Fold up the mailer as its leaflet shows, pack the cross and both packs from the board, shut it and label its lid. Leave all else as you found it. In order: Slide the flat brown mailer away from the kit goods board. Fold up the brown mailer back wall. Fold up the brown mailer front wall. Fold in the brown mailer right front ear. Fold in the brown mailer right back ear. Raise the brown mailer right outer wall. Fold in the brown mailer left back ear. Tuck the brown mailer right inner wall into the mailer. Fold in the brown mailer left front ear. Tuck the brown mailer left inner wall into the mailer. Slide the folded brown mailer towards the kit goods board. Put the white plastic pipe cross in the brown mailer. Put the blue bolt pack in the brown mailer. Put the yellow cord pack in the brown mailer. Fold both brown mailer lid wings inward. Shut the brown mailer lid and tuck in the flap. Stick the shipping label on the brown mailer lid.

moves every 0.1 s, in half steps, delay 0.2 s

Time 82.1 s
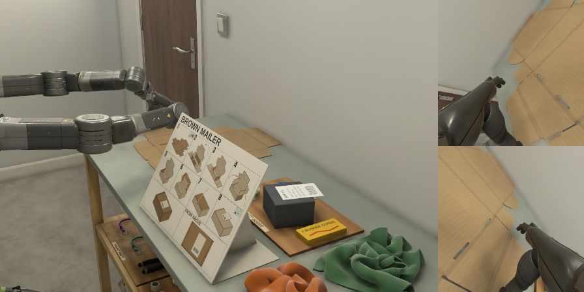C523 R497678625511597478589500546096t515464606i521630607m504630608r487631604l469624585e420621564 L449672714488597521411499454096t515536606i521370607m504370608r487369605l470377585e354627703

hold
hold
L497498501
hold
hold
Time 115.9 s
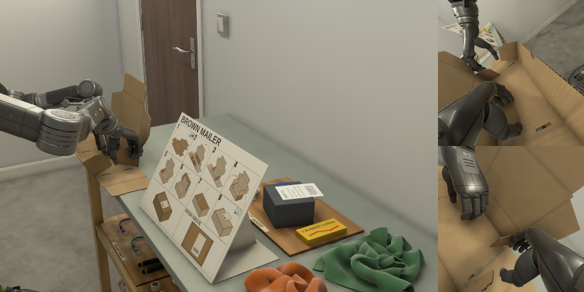C523 R425669632500600500562500579049t515514624i520578626m504579625r488580621l473582610e408608534 L399679671501600500448501586049t515486624i521422625m504421625r487420622l472418609e314646699

R503514555500530500500i501501499
R505508534500522500500 Lt500498501
R503502511500508500500i501502500 Lm499500500
R502490479500490500500i500502500 Li500499501
R502480452500476500500i500502501 Lt500499501i500501501
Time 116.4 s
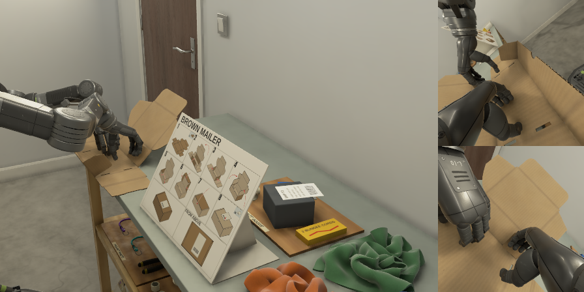C523 R424672645499600500575501566049t515514624i522578625m504579625r488580621l473582610e409613550 L399679671501600500448501586051t515485624i521419625m505420625r487420622l472418609e315646699

R510476429500472500500
R517478419500474500500i499501500e492464410
R527484413500482500500e486466409 Li500501500
R531488417500490500500e483470419 Li501501500
R524494445 Li501502499
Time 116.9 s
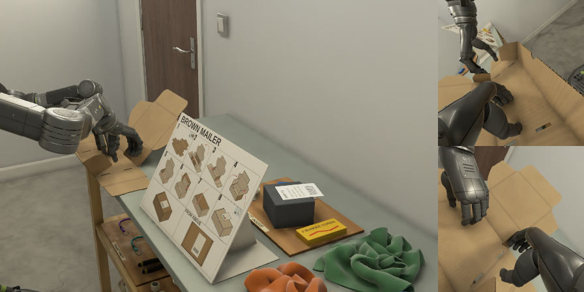C523 R425668634500600500564500577050t515514624i521580625m504579625r488580621l473582610e408608537 L399679670501600500448501586051t515486625i521419626m504420625r487420622l472418609e315646699

Ri500499500 Lt501498500
hold
hold
Lt501498500
Li499501500
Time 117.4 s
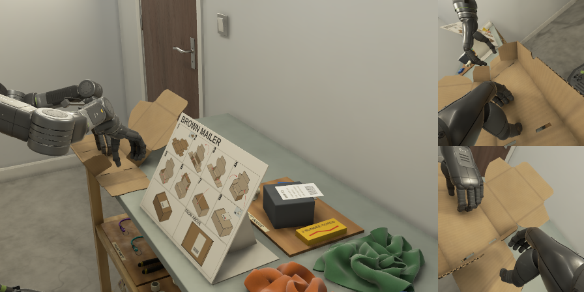C523 R429667622500600500560500580050t515514624i521579625m504579625r488580621l473582610e406604526 L399679670501600501448500586051t515486625i522421625m504420625r487420622l472418609e315646699

R500500500500496500500 Lm501501500
R500504491500484500500 Lt501498500
R499506479497470501500
R497508471497460501500
R495508470497456501500
R495510470497456501500 L494524504i500501501
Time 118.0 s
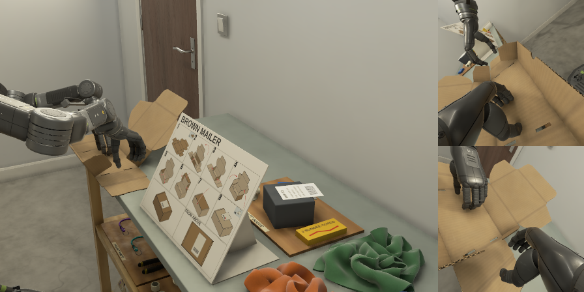C523 R429668620500600499553501585050t515514624i521579625m504579625r488580621l473582610e405603524 L399679670501600500449500586050t515486624i521421625m504421625r487420622l472418609e315646699

R497510471497458501500
R497508471499460502500
R496506469504462502500
R495506466511464501500 Lt502497501
R494506463518468500500 Lm499500500
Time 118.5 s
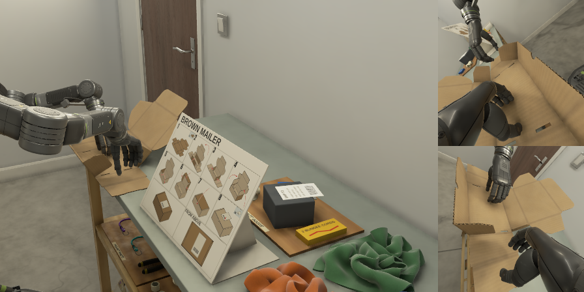C523 R428670613499600497520503598050t515514624i521579625m504579625r488580621l473582610e404601519 L399679670502600500449501586050t515486624i521421626m505421625r487420622l472418609e314646699

R492506462526472502500
R493504461529474504500 Li500500499
R494504459534476504500
R494502459536478505500 Lt502497500
R494502459538478504500
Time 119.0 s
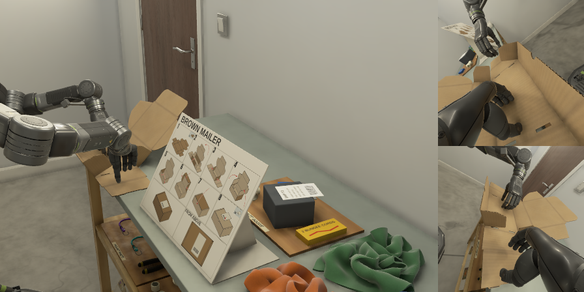C523 R426671604497599512495488599050t515514624i521579625m504579625r488580621l473582610e398604510 L399679670501600500449501586050t515486625i521421626m504421625r487420622l472418609e315646699

R493504461536478505500e476522481
R496512464532480503500
R497522471528484503500 Li500500501
R496538482521488502500e487544507 Lm501499501
R495548493513492502500e488552514
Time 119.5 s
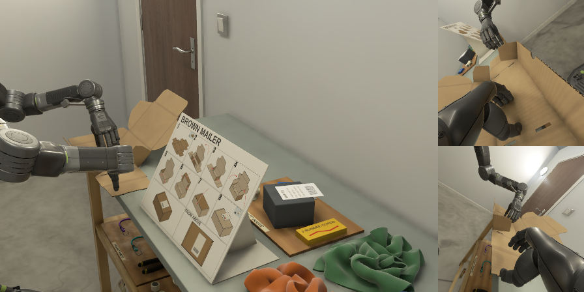C523 R424672595489591539479460589050t515514624i521579625m504579625r488580621l473582610e391610503 L399679670501600501449500586050t515486624i521421625m504421625r487420622l472418609e315646699

R493550510506496501500e490552520
R493540526e493544521 Li500499500
R491512536e496530516
R492482537
R498448530500498500500
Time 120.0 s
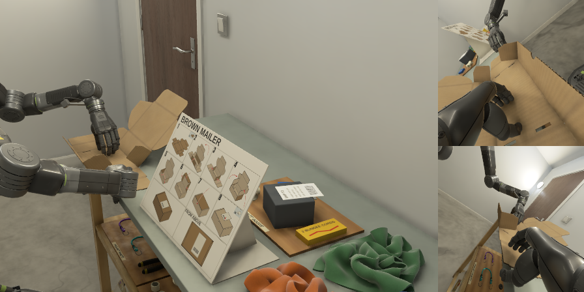C523 R423681594485586548474450582050t515514624i521579625m504579625r488580621l473582610e388620507 L399679670502600500448501586050t515486624i521421626m504421626r487420622l472418609e314646699

R507428526500494500500 Lm499500500
R510414532497492501500
R508410545494490499500 Lt502497501
R503412560492490498500 Li499499500
R496420570490490497500e540472536
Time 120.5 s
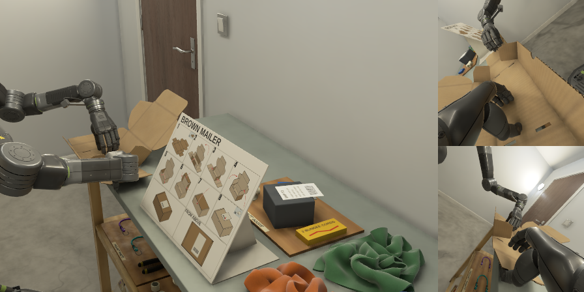C523 R423670601484587547472450582050t515514624i521579625m504579625r488580621l473582610e390619508 L399679670502600500449501586050t515486624i521421625m504421625r487420622l472418609e314646699

R487430577488490496500
R479438584488490494500t499502501 Li500499500
R469450590488490494500 Lt503498500
R463462593488492494500 Lm501500499
R460480594487492495500t500503500
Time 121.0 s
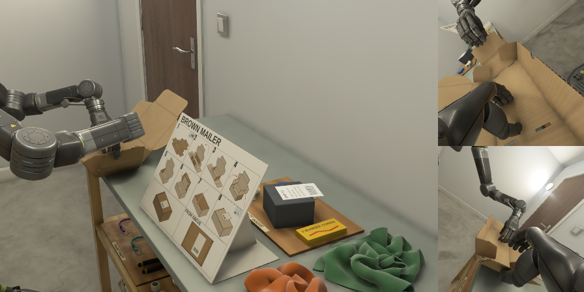C523 R421654614483590540465457583051t515513624i521579625m504579625r488580621l473582610e399613516 L399679670501600501449500586050t515485625i520421625m503421625r487420622l472418609e315646699

R458492595488492494500e533490576 Lm501500500
R456510594488494494500t500503499e528494577
R458520586489498495500e521496569 Lm500500501
R470520559493500496500
R486510527 Li501499500
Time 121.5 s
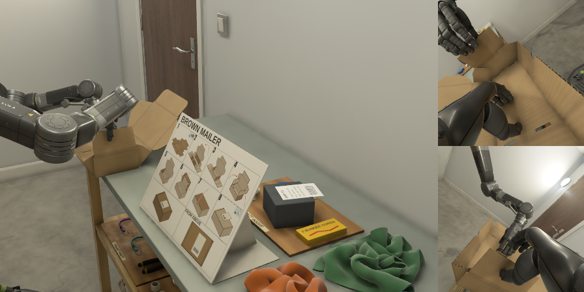C523 R412648637486595527456469584050t515514625i521579625m504579625r488580621l473582610e407611533 L399679671501600500449500586050t515485624i521421625m505421625r487420622l472418609e315646699

Rt499503500 Li501499501m499500500
hold
hold
hold
R517482475496500498500
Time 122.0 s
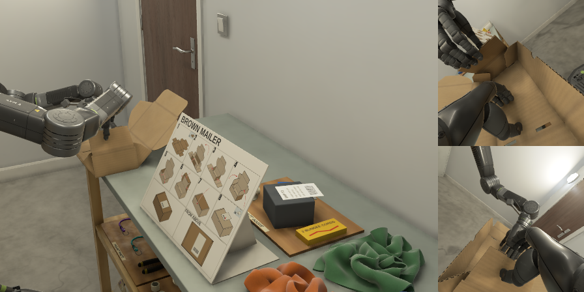C523 R408651644487596524456473585050t515514624i521579625m504579625r488580621l473582610e408611540 L400679671501600500449500586050t515486624i521421625m504421625r487420622l472418609e315646699

R532464447493500496500
R546452425489500495500 Li500499500
R544454424488500494500
R546454425486500493500 Lt501499501
R542460436486500493500e498462470 Li499499500
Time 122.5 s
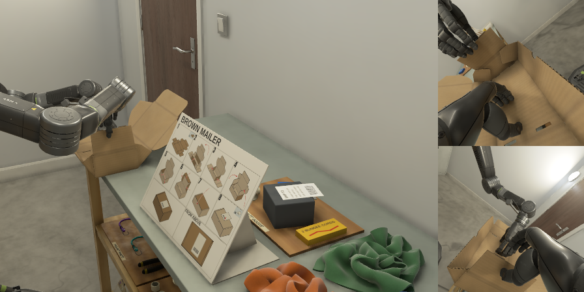C523 R412646636489597521455477586049t514515624i521579625m504579625r488580621l473582610e408607534 L400679671502600500449501586050t516485624i522421626m504421625r487420622l472418609e314646699

R519498485485502494500t500499500e505478503
R492538541487504495500e513498540 L494520504i499499499
R474568581487504495500 L491496509497492501500
R471574586487504495500t501499500 L489468517499484502500
R474578572489504495500 L486456527499474502500i501500500
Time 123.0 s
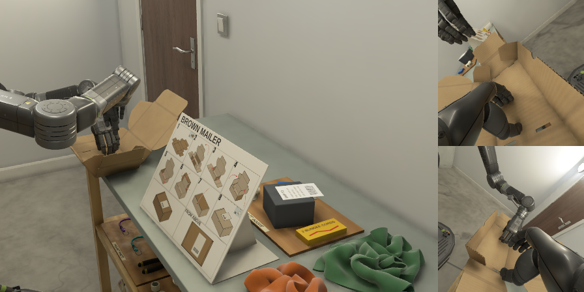C523 R419642627495599510456488589049t514516624i521579625m504579625r488580621l473582610e408601531 L399679670501600500449500586050t515486625i520421625m504421625r487420622l472418609e315646699

R476582555492504494500 L486458531501466503500t500501499
R483590534496504495500 L482472536503458504500t499501499
R489596521e493538530 L483478536504456505500
R495596509 L484480539504456505500t499501500
R498588504 L486482540504458506500
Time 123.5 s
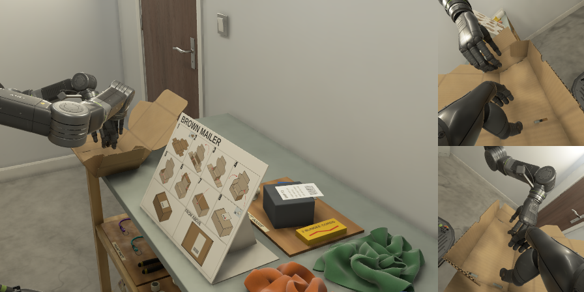C523 R414662643499600502458498591049t515515624i521579625m504579625r488580621l473582610e410608546 L397673676498600501431498573049t516485625i521420625m504421625r487420622l472418609e310646702

R498572499 L484482539504456506500
R498552499 L485482537504456505500
R498528499 L489484535505456503500
R496526495498500499500t498501500 L494486538504458502500
L501490537502456501500
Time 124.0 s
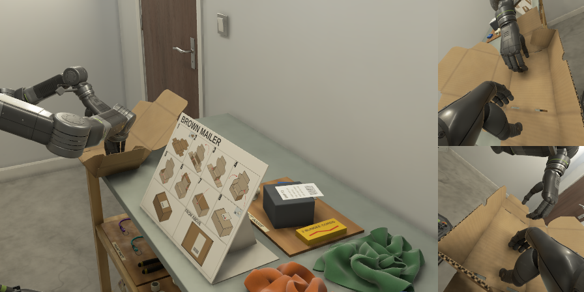C523 R414679644499600502459497591050t516514624i521579625m504579625r488580621l473582610e408616550 L393669685493600502412493546051t515486625i521420625m504421625r487420622l472418609e304646705

L507492535501456498500
L510494532502456496500
Rt498503501 L513494531501456494500
L514494530501458494500
L514496530501458494500
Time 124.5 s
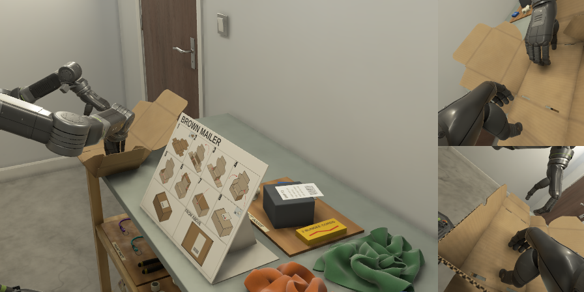C523 R414679645500600500459500591051t516513624i521579625m504579625r488580621l473582610e408616551 L393666694493600502401493508051t515486625i521420625m504421625r487420622l472418609e302647705

Rm500501500 L513496531501458494500
L513496531501456494500
Rt497503500 L514496530501456494500
Rm499501500 L514496530500460496500
L511498519501472498500
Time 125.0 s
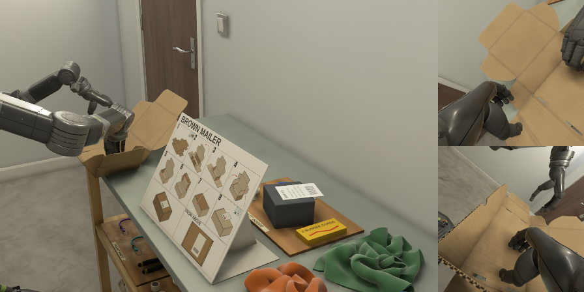C523 R414679644501600500459500591051t516513624i521579625m504579625r488580621l473582610e408616551 L395665701498600500403498476051t515486625i521420625m504421625r487420622l472418609e303649702

Rt497504501 L506498510
hold
hold
Rm501500500
Rm501499500
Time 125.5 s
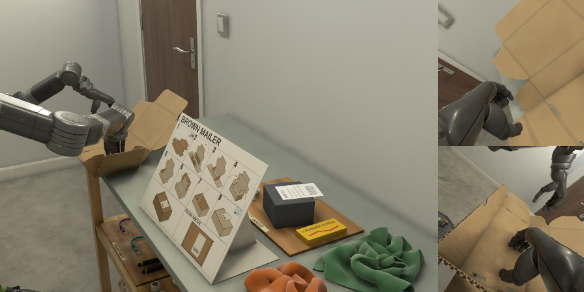C523 R414679644501600500459500591051t516514625i521579625m503580625r488580621l473582610e408616551 L397664706500600500411500454051t515486625i521420625m504421625r487420622l472418609e305650700

Rt496504500 L504502502
L505502503
hold
Rt496504499
hold
Rt496505499
L519506503500498500500
L551518510498494499500
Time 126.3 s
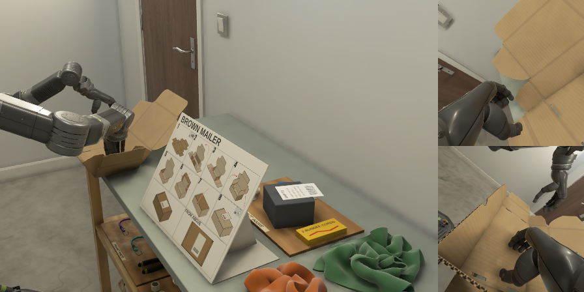C523 R414679644501600500459500591051t515514624i521579625m504579625r488580621l473582610e408616551 L398664706500600501411500455051t515486625i521420625m504421625r487420622l472418609e305650700

L563536510
R500524496 L544550502
L504546488500504500500
Ri501501501 L465520475500512500500
Rm499500501 L447492464500522500500
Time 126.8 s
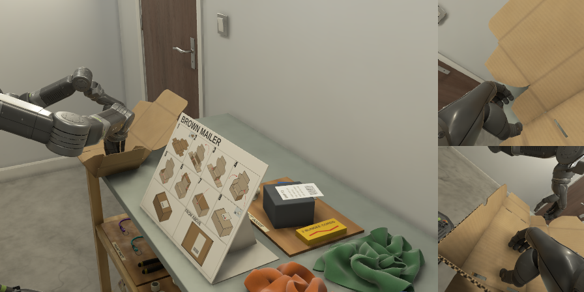C523 R414679644500600500459500591050t515514624i521579625m504579625r488580621l473582610e408616551 L406672707500600500412500452050t515486625i521420625m504421625r487420622l472418609e311649697

L447478459500532500500
L459478452500538500500i500502501
L476480447500542500500
Rt496506501m500501500 L495484439500538500500i500503501
L514492433499530502500i500502500
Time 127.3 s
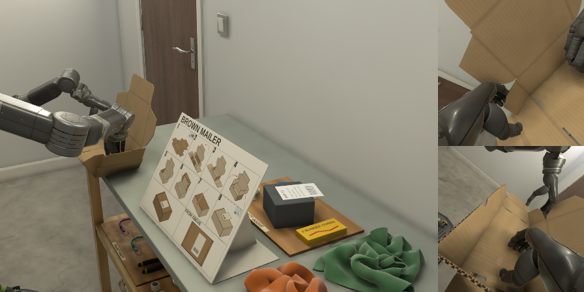C523 R414679644500600501459499591050t515514624i521579626m504579626r488580621l473582610e408616550 L396669698501600500404501473051t515486625i521419625m504421625r487420622l472418609e301652699

L534500430m501499500
L548510437499498502500i501501499
L554518451500480500500
Rt496506499i499500499 L551522466500468500500
L540516480500472500500
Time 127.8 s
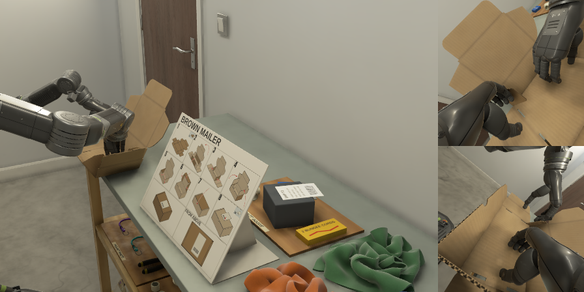C523 R414679644501600500459500591051t515514625i522580626m504580626r488580621l473582610e408616551 L401669683500600500401500486049t515486625i521423625m504421625r487420622l472418609e306652696

Ri499499499 L522508491500484500500i500498500
Rm500499500 L499496506500502500500
L475484523500518500500
Rt495505500 L456476542500526500500i500498501
L447474556500528500500
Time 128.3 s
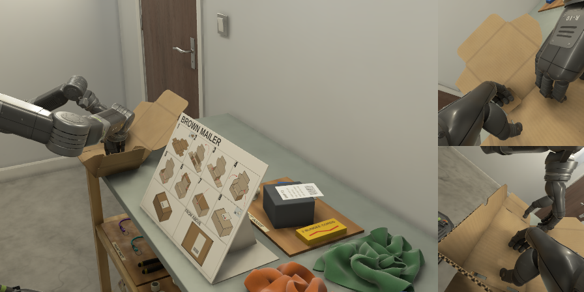C523 R414679644500600500459500591050t515515624i521579625m504580625r488580621l473582610e408616551 L406671680500600500404500473050t515486625i521422625m504421625r487420622l472418609e313653689

L446478566500522500500
Rm501499500 L447484576500514500500
L457490566
L477494540
L494500512499502502500
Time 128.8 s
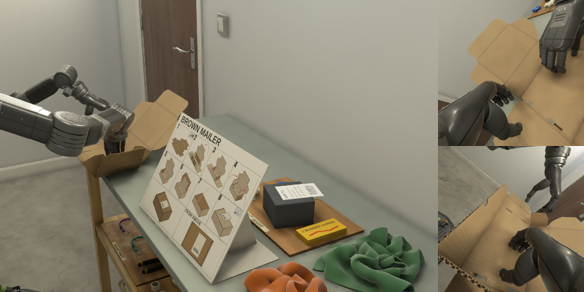C523 R414679644500600500459500591050t515514624i521579625m504579625r488580621l473582610e408616551 L395666692501600500400501490051t515486625i521420626m504421625r487420622l472418609e301651701

L503502499
hold
hold
Rm499500500
L504484502500498500500t500505500i500495500m500494500r500495500l501496500
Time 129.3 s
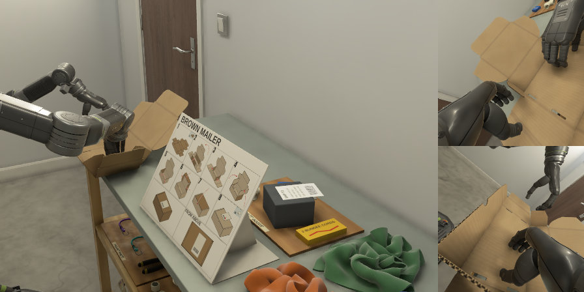C523 R414679644501600500459500591050t515514625i521579625m505579625r488580621l473582610e408616551 L391665697500600500400500492051t515486625i521420626m504421625r487420622l472418609e297650704

Rt496506499 L504454502500496500500t500511500i500489500m500489500r500489500l500489499
L507436499497490501500t500516500i500485500m500484500r500484500l500485497
L510440494496486503500t500518500i500483500m500482500r500483500l500485495
L513464489495480504500t500518498i500487499m500482499r500484499l501491496
L517484484495476504500t500517494i500483494m500482496r500483496l500487492
Rm500501500 L519502481495472504500t500517492i500484492m500486494r500482492l500485489
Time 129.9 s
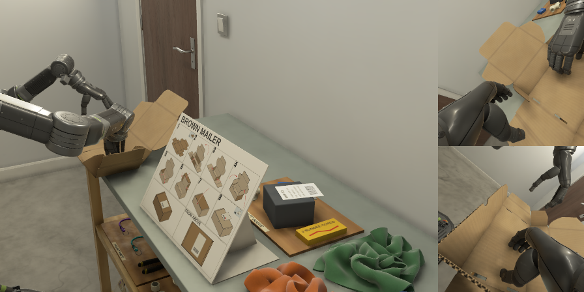C523 R414679644500600500459500591050t515514624i521579625m504579625r488580621l473582610e408616551 L392656696500600499401500486082t515501625i521404626m504405626r487404622l472403606e302647705

Rt496506500 L520508479494470504500t500518490i500480487m500482489r500483490l498482486
L520508479494470504500t499519487i500484489m500485489r501484489l497482484
L521508481493470505500t499512491i500487490
Ri501500501 L522508480495470506500t500506494i500492494m500492494r500492493
Rm500500501 L519508481495470506500t501502497l499497497
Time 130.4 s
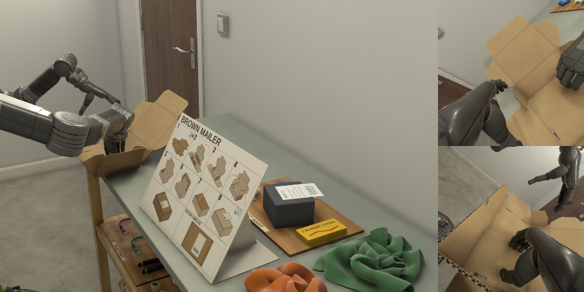C523 R414679644500600500459500591050t515514624i521579625m504579625r488580621l473582610e408616551 L396655692498600494407496465096t515529614i521379614m504378615r487378612l471383592e309648700

L519508481495470504500
L519508481494470504500
Rt495506500 L520508479494470504500e529494479
L519508481493470505500e529486492
L519508481495470506500e527482500
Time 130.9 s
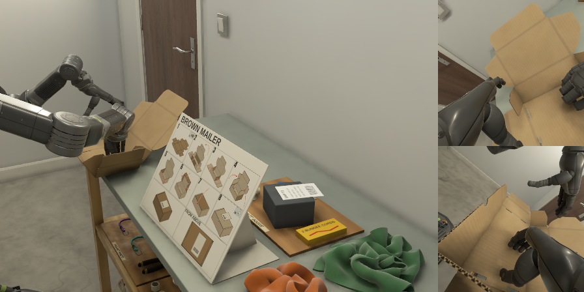C523 R414679644500600501459499591050t515514624i521579626m504580625r488580621l473582610e408616550 L400657687496599488418490443096t516535607i521371608m504371609r487370605l470376585e317649693

L519508481495470506500e529480501
L519508481495470504500e527480500
L519508481494470504500e527480500
Rt495506500m500500499 L514506485494476504500e521484498
Ri500501499
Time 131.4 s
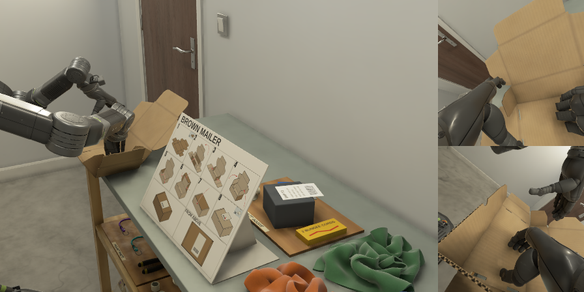C523 R414679644500600501459500591050t515514624i521579626m504580626r488580621l473582610e408616550 L404659681496598482436484425096t516536607i521371608m504371609r487370605l470376585e324645692

Rt496506500 L504500500
hold
hold
Rm500500501
Rt496505501i500499501
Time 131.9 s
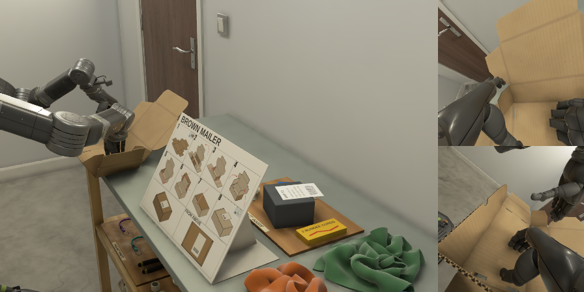C523 R414679644500600500459500591050t515515624i521580625m504580625r488580621l473582610e408616551 L406659679496598479444481419096t516536607i521371608m504371609r487370605l470376585e327643691

L501502503
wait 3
Rt497504499
hold
L494506499e494502508
L477518493500502500500e478504520
L461522484502504501500e468510524
